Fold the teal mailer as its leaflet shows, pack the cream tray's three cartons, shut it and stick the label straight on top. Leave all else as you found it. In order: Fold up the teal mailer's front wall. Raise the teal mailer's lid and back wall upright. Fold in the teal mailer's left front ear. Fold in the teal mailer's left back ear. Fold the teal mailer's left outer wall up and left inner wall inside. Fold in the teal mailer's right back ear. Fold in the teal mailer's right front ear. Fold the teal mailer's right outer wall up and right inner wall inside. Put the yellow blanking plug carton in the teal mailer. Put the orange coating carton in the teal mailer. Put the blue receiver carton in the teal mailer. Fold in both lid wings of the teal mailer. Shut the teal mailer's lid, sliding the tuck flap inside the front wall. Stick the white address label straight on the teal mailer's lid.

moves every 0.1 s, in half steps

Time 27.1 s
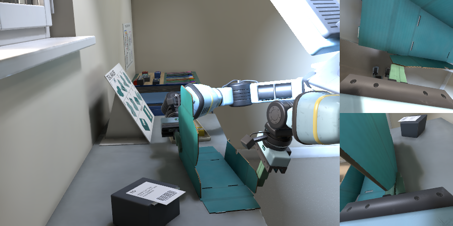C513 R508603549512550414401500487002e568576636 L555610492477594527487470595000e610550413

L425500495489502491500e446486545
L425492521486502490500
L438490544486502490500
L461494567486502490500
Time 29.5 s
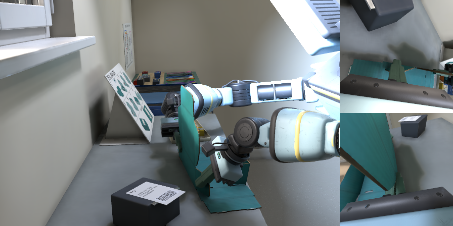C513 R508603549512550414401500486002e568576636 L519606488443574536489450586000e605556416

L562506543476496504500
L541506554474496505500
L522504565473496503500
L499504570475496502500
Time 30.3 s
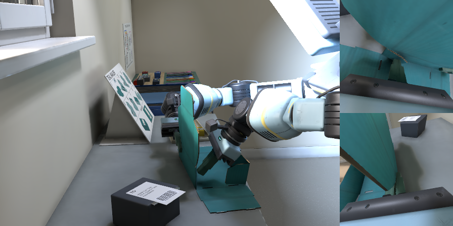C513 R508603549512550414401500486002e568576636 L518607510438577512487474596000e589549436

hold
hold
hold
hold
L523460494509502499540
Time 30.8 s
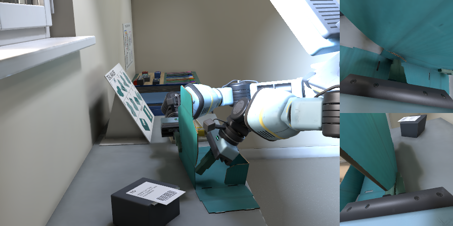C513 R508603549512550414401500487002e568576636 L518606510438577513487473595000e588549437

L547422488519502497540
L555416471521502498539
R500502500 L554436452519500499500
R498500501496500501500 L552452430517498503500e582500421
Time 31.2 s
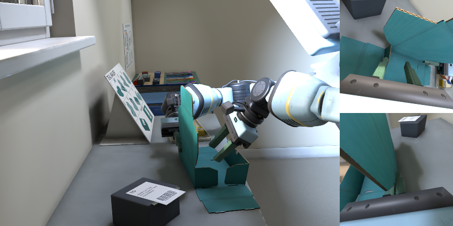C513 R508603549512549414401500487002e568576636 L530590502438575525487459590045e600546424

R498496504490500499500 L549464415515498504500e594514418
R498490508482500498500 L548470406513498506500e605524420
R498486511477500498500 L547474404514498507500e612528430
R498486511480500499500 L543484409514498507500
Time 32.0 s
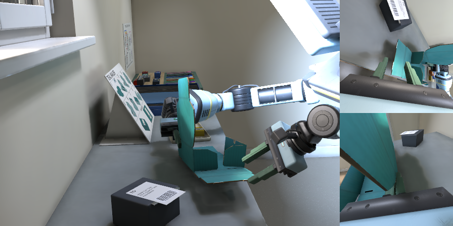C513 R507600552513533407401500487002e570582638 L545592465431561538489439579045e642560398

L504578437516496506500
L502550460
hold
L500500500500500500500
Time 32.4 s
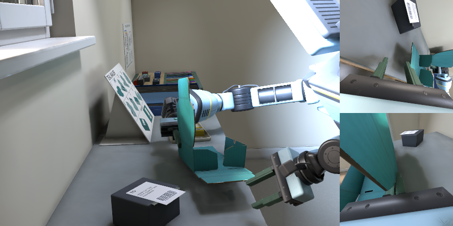C513 R507600552513534407401500487002e570581638 L545601458429558541490434575045e651565397

hold
L499504503
L498522523
L499538542503500501500
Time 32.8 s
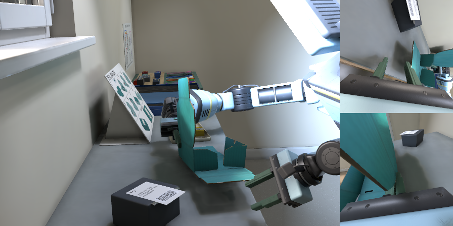C513 R507600552513534407401500487002e570581638 L545604461429557541490434575045e649565397

L496530551
L494504549
L493460540e467482505
L491428533e472474504
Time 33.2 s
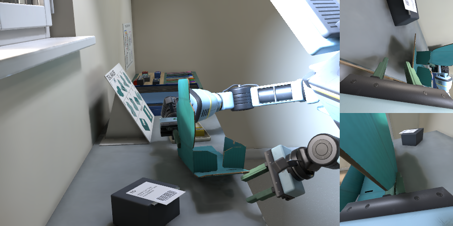C513 R507600553512535407401500487002e570581638 L544600470428556541490433574045e643564398

R503498491497500499500 L483428533e467474508
R503504491503498501500 L480450535502500499500e460478512
R504506488508498502500 L475470538504500499500
R504508488514498503500 L472486540506500498500
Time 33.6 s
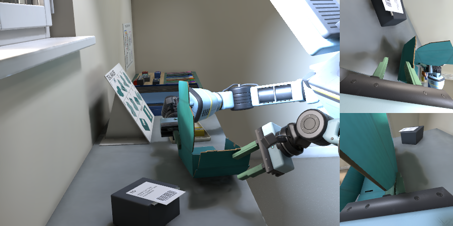C513 R507601551512539409401500487002e569580638 L539591478429556543490432572045e635560400

R502510489517498503500 L469496547507500500500
R503510491515498504500 L469504552506500501500
R503508493511498502500 L471504558
R502506496508498502500 L473504564
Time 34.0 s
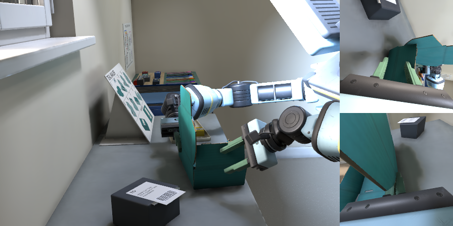C513 R508603549511549413401500487002e568577636 L533591490429554545490429570045e623558405

L475508567497500499500e432490535
R500504500 L478514565e437490539
Re499492498 L482524553494500499500e446502534
L486534536490500499500e457508529
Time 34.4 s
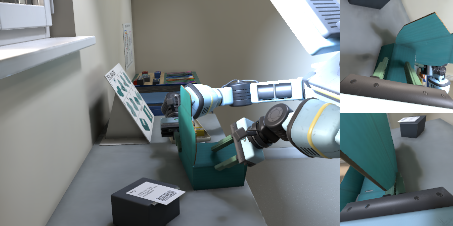C513 R508603549511549414401500487002e568576636 L529594501429556543490431572045e609557413

L488534518487500499500
L490534507481500496500
L491542508458500492500
L495548511436500487500
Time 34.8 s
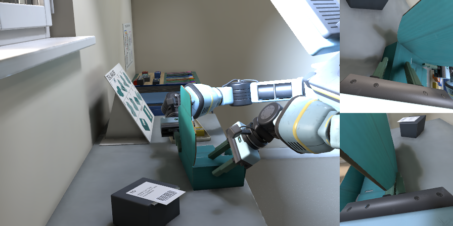C513 R507603550511549414401500487002e568576636 L527600504430566527488451587046e602555419

L498550511426500487500e427446589
L498558508426500487500
L499554506445500489497
L499548503467502491500
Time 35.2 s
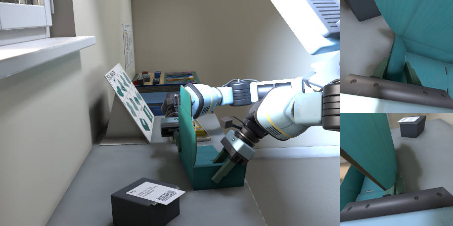C513 R508603550511549414401500487002e568575636 L527608505434575495485494599045e588546438

R502504496503498501500 L500534500487502492490
hold
L499520506502502499506
L499520506
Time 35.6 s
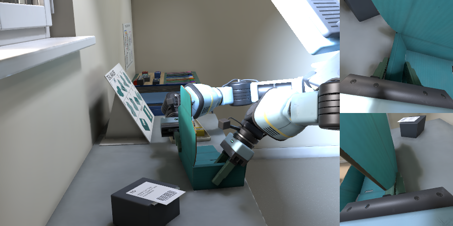C513 R508603550511549414401500487002e568575636 L527610505436576491487500599045e587546441

hold
hold
hold
L499516491498498501460
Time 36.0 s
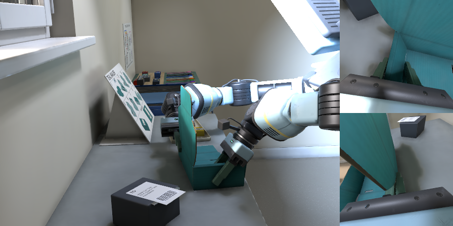C513 R508603550511549414401500487002e568575636 L527610505437577492487500599045e587546440

L502516484498498501460
L500516478499498503460
L501516483501500504490
L499516488498500504490
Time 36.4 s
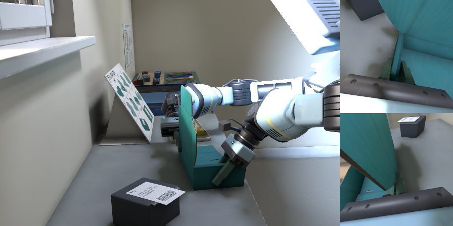C513 R508603550511549414401500487002e568575636 L528610502437577493487499599024e588546438

L498516489497498502490
L498516494498500504490
L498516494498498504490
L498516494497498502491
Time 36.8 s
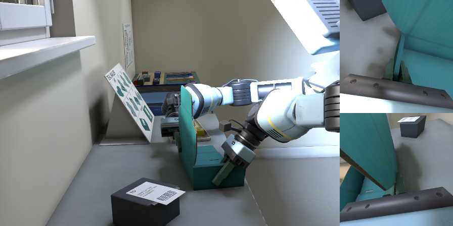C513 R508603550511549414401500487002e568575636 L528610501437577492486499599014e589546437

L498516497497500502493
L497516499498500504493
L497516499498500504494
L497516499499500503495
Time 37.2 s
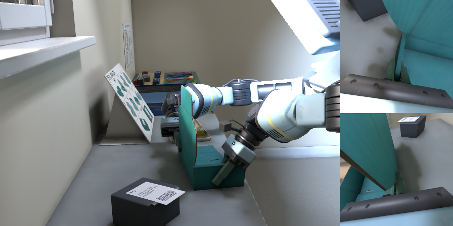C513 R508603550511549414401500487002e568575636 L528610501437577492487500599010e589546437

L498516501499498503495
L497516502499498503495
hold
R502504496502498499510
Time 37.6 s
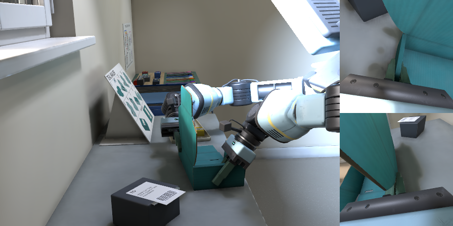C513 R508603550511549414401500487002e568575636 L528610501437577491487500599009e589546437

hold
hold
R497500502
R493488526501500502500
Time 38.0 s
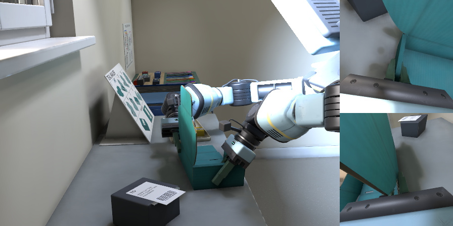C513 R508603549512550414401500486012e568575636 L528610501437577491486500599009e589546437

R488464565
R486454579505494511500
R488466561511486527500
R491482537515480541500
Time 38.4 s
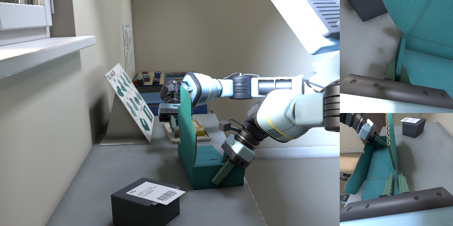C513 R506595564510556418403487479012e570570641 L528610501437577491486500599009e589546437

R494494521517474551500
R495498511519472554500
R492498510520472556500
R492498510520470556500
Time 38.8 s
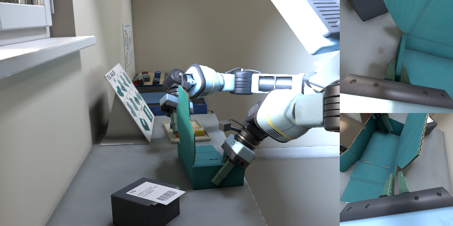C513 R505594567500570429422455456012e571566644 L528610501437577491486500599009e588546437

R492496510520470556500
R490500507520472556500e511482519
R487504502519472557500e509486518
R486508497518472555500e507494514
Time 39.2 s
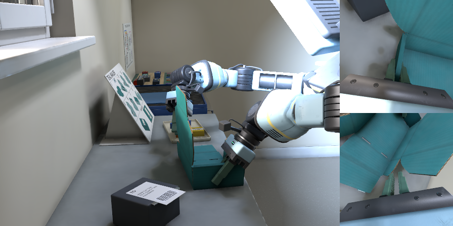C513 R503594568482577438459437434012e573563648 L528610501437577491486500599009e589546437

R484508494520472556500
R484512494520472556500
R484508491519472557500
R486530490517476547500
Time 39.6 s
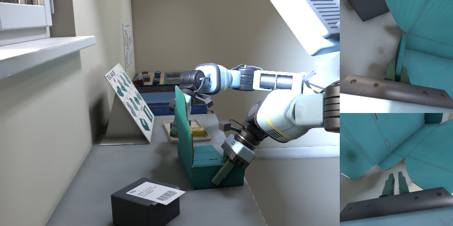C513 R500596566462574444502440420012e575563651 L528610501437577491486500599009e589546437

R487562484510486529500
R509568484508494516500
R545542492511500509500
R569516492516504509500e516482523
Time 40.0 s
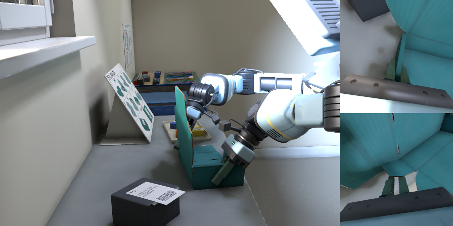C513 R505606564455573449512448415013e576567653 L528610501437577491486500599009e589546437

R575514483521506510500e507478510
R563510468524506511500e489478483 Le497502502
R546502450524504511500
R524500436522504512500
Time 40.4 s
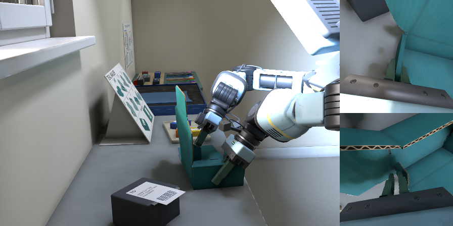C513 R517607555447576464513465407012e574562650 L528610502437577492487500599009e589546437

R500502428521502510500
R476500435516502506500
R460500447
R478478478501498494500
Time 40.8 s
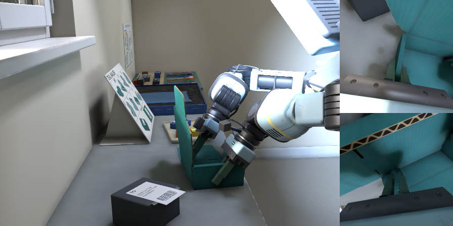C513 R513607542444578472513474404012e567560633 L528610501437577491486500599009e589546438

R523438521501494483500
R565424551499492474500
R591450564501492468500e534466569 Le497512499
R607480571502490467500e539484573
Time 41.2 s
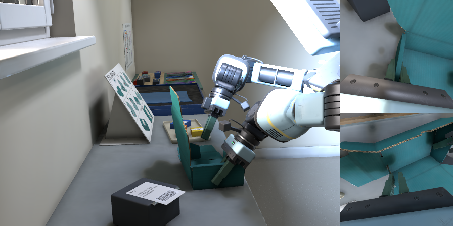C513 R528594553461587469513472405012e571553642 L528610501437577491486500599009e589546438

R616502574501490466500e545498578
R609524569501490468500
R588546557501492473500
R547568538501494480500
